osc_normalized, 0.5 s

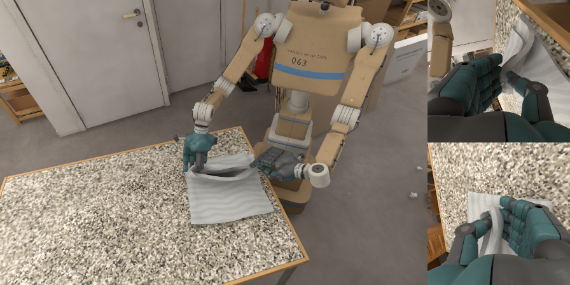R 664 -372 142, 44 -2 -90, -75 -55 -36, 0, tips 0 -12 178, 43 13 183, 14 13 183, -14 13 183, -43 12 183. L 544 -108 157, -29 -87 -39, 25 33 -91, 0, tips 0 23 179, 43 -2 183, 14 -2 183, -14 -2 183, -43 -2 183. Camera 1260 -39 1049, -63 -25 -74, -35 94 -3

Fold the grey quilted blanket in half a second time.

[0.135, 0.093, -0.132, 0.025, -0.073, -0.010, 1.00, 0.000, 0.000, 0.000, 0.000, 0.000, 0.000, 0.000, 0.000, 0.000, 0.000, 0.000, 0.000, 0.000, 0.000, 0.000, 0.158, 0.107, -0.161, 0.118, 0.017, 0.168, 1.00, 0.000, 0.000, 0.000, 0.000, 0.000, 0.000, 0.000, 0.000, 0.000, 0.000, 0.000, 0.000, 0.000, 0.000, 0.000]
